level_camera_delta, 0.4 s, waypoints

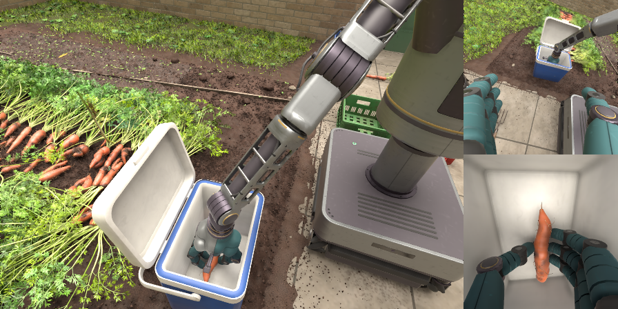R -21 935 451, -8 99 7, -96 -9 25, 32, tips 0 -29 230, 37 35 235, 0 31 234, -37 33 234. L 518 386 131, -77 58 25, 14 -23 96, 202, tips 0 120 232, 37 -117 234, 0 -117 234, -37 -117 234. Camera 1069, 3 67 74, 100 -5 0

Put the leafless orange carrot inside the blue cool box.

R498501499498498501506t500496500i500503500m500503500r500504500 L499500500500500500500
